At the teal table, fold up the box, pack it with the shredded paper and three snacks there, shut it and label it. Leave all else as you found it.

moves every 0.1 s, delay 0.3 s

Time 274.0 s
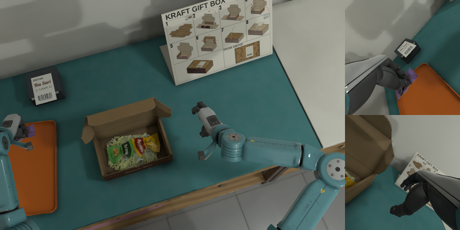C567 R523800375479595522471472592062t515509625i521585625m504585625e612754323 L373806365500600500518500402000t515460625i521446626m504448625e394781277

hold
L515499485
L531498471
L538498462
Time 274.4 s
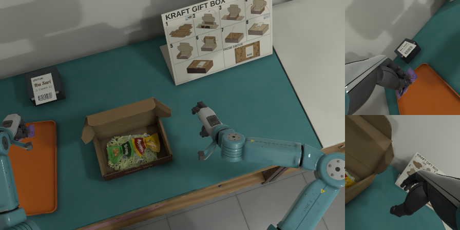C567 R523800375479595522471472592062t515509625i521585625m504585625e612754323 L373806365500600500518500402000t514460625i521446626m504448625e394781277

L540498461
L540498461e486509471
L541498461
L543498463
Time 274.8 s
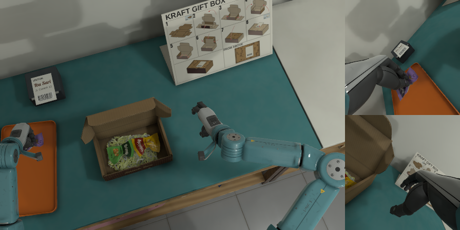C567 R523800375479595522471472592062t515509625i521585625m504585625e612754323 L388805351499600501518501402000t514460625i521446626m504448625e387790263

L546498467
L550498477
L553499488
L555499500
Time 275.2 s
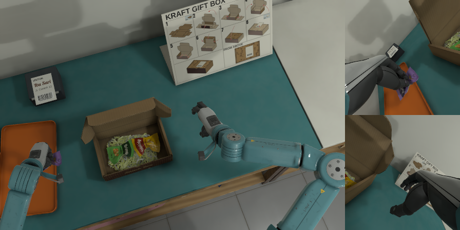C567 R523800375479595522471472592062t515509625i521585625m504585625e612754323 L404804338499600501518501402000t514460625i521446626m504448625e384792255

L555500510
L554501517e528499541
L552501521e526490538
L549502525e528488536
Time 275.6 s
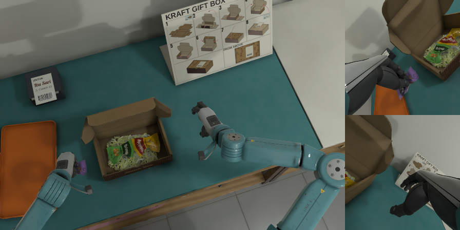C567 R523800375479595522471472592062t515509625i521585625m504585625e612754323 L426804334500600500518500402000t514460625i521446626m504448625e391794267

L547504528e533493534
L547505530e537496532
L546507531i499512496
L533517528
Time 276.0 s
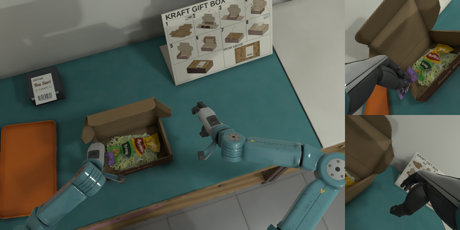C567 R523800375479595522471472592062t515509625i521585625m504585625e612753323 L448805344500600500518500402000t514460625i521446626m504448625e404791283

L518529524
L506535515
L501532507
L499520502
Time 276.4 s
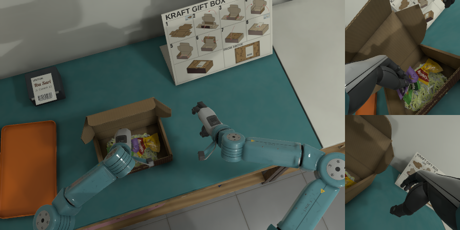C567 R523800375479595522471472592062t515509625i521585625m504585625e612754323 L465812358500600499518499402000t515460625i522446626m504448625e417792292

L499508500
hold
hold
hold
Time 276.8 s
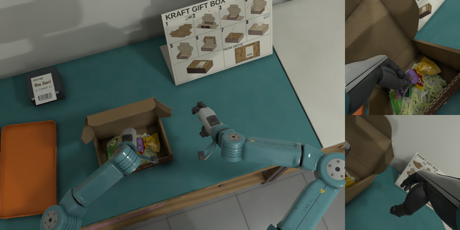C567 R523800375479595522471472592062t515509625i521585625m504585625e612754323 L465821360500600500518500402000t515460625i522446627m504448625e417796290

hold
hold
hold
hold
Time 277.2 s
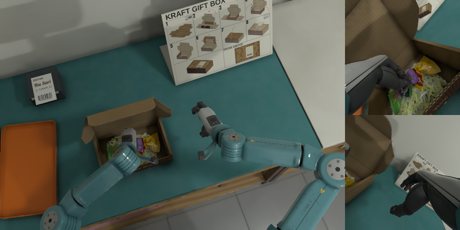C567 R523800375479595522471472592062t515509625i521585625m504585625e612754323 L465821360500600500518500402000t515460625i522446627m504448625e417797290

hold
hold
hold
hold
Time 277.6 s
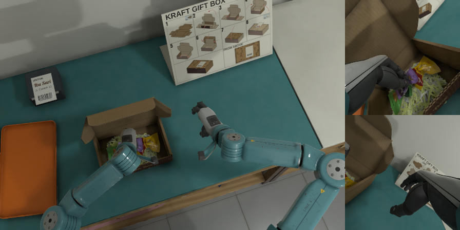C567 R523800375479595522471472592062t515509625i521585625m504585625e612754323 L465821360500600500518500402000t515460625i522446627m504448625e417797290

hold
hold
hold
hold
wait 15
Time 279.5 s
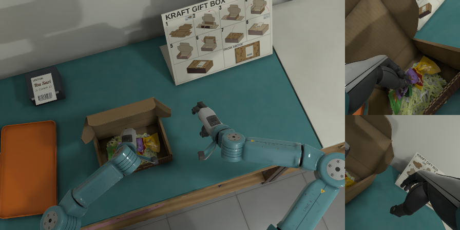C567 R523800375479595522471472592062t515509625i521585625m504585625e612754323 L465821360500600500518500402000t515460625i522446627m504448625e417797290

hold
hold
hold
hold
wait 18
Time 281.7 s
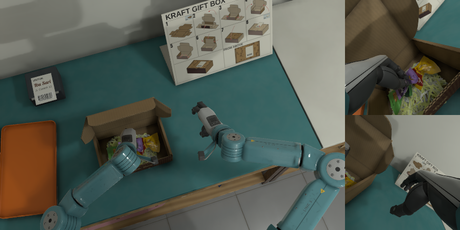C567 R523800375479595522471472592062t515509625i521585625m504585625e612754323 L465821360500600500518500402000t515460625i522446627m504448625e417797290

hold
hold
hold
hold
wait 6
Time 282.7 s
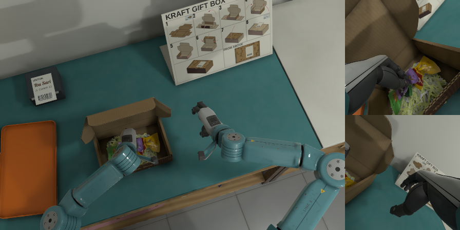C567 R523800375479595522471472592062t515509625i521585625m504585625e612754323 L465821360500600500518500402000t515460625i522446627m504448625e417797290

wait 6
R497497499499495503500t500501500i500499500m500499500 L500499500t502485495i498510496m500503498
R494493498499490507500 Lt501500499i499496500m500491501
R494491498499488508500 L500498500t500521500i499481501m500476501
R494491498499487508500 L500498500t501529500i500471499m500471500
R493491498499487509500 L500498500t500530499m500480499
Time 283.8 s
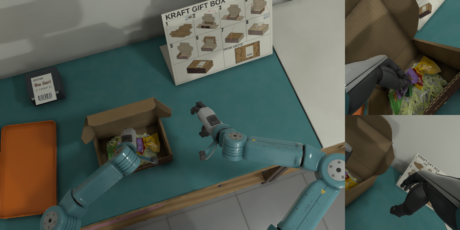C567 R521798375471594519464471589061t515509625i521585625m504585625e614755322 L465821360500600500518500402000t515459625i521444627m504444626e417796290

R494491498499488509500 L500495499t500517499i500485498m500487499
R494491498499488509500 L497478495
R494491498498488508500 L492462489e491480502
R493491498498488508500 L478466480
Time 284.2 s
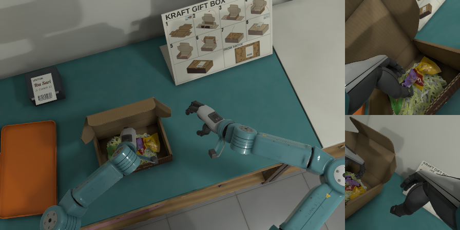C567 R518795374458590512454468582060t515509625i521585625m504585625e617757319 L465820360500600500518500402056t515489624i521417626m504419625e417796291

R493491498499487509500 L464481473
R493492498499487509500 L457492469
R494491499499488508500 L456493469500501499500
R493491498499488508500 L458489474503506494500
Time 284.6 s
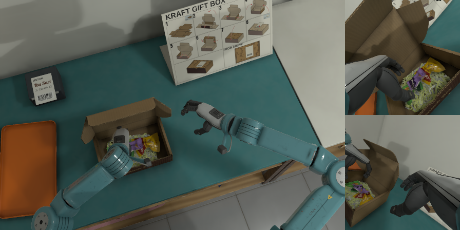C567 R515791372446584501443463574060t515509625i521585625m504585625e618758319 L457807352500600501518501402061t515491624i521416625m504415625e409791287

R493491498499488509500 L461485480507511488500
R492491499499487509500 L469482488509514484500
R492491501499487508500 L479480494510516482500
R492491503499487508500 L484480500511517482500
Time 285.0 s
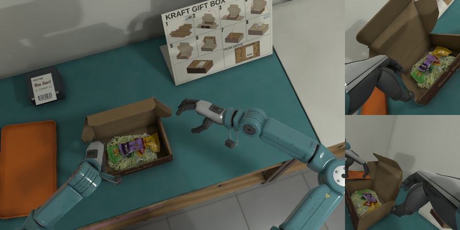C567 R512787371437577489436457564060t515509625i521585625m504585625e617764321 L439802341509599506510505401061t515491624i521416625m504415625e393793270

R492491505499488509500 L486480502512517482500e490507474
R490491509499488509500e479519516 L487481503512517481500
R489491514499489508500e473520518 L488481503512516481500
R489494521499493505500e470517518 L487481506512516481500
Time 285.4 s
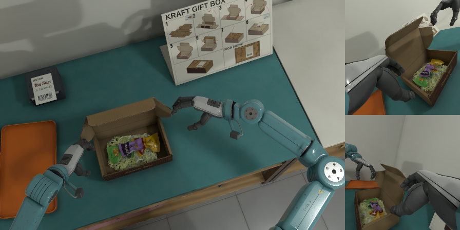C567 R508782372431567474431448551060t515509625i521585625m504585625e612771326 L432792340541590517486524404061t515491624i521416625m504415625e386796255

R490497525499497502500e469513517 L486481509512517482500
R490499527e468510515 L483482519511516483500
R490500527500500500500e467508514 L481484530509514485500
R492503523 L482489541506508491500
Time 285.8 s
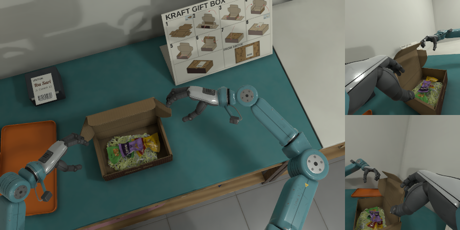C567 R504779380429562466430445545060t515509625i521585625m504585625e599778333 L428784342565574519475544414061t515491624i521416625m504415625e388801255

R493509519 L485498547502503497500
R494511514 L491510539
R495513509e486509503 L495518527
R497509504 L497515514
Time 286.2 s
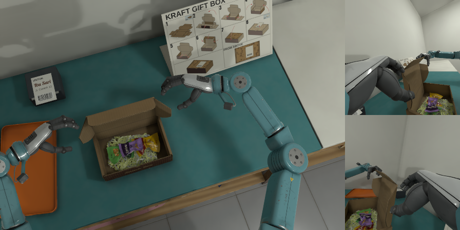C567 R500781391429562466430445545060t515510625i521585625m504585625e587780338 L420779360578561515471556423061t515491624i521416625m504415625e396795274

L499506505
hold
hold
R489500498 L510501504
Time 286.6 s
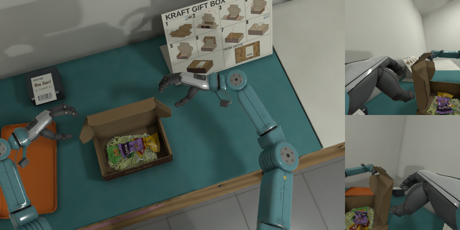C567 R499784392429562466430445545060t515510625i521585625m504585625e583783339 L419784365577562515471556422061t515491624i521416625m504415625e400792280

R478500494 L521500508
R474500489 L527500507
R476500487 L527500503
R477500485 L527500500
